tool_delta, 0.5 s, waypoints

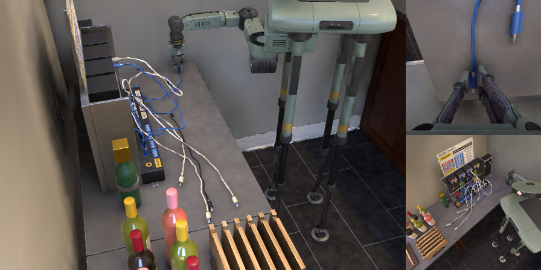R -157 1124 1984, -1 100 4, -99 0 -17, 14. Base. Camera 1924, -2 62 78, 100 3 0

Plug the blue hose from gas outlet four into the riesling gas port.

R536504318482505466486 B500500500
